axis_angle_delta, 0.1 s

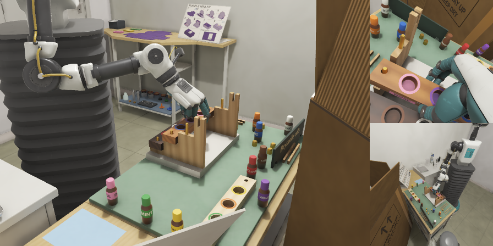R 396 -336 105, 15 18 -97, 70 -71 -2, 38, tips 15 20 124, 24 73 125, 6 73 125, -10 42 56, -22 42 51. Base. Camera 175 -1184 513, 20 88 -43, 98 -22 0

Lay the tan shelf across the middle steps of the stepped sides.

position: 0.0 -0.1 -0.1; rotation: -0.29 0.95 0.10 0.1; gripper: 2.4; thumb: 0.0 1.3 -0.2; index: -0.1 -0.7 -0.1; middle: 0.0 -0.6 -0.1; ring: 0.0 0.0 0.0; little: 0.1 -0.1 0.0
base: 0.0 0.0 0.0
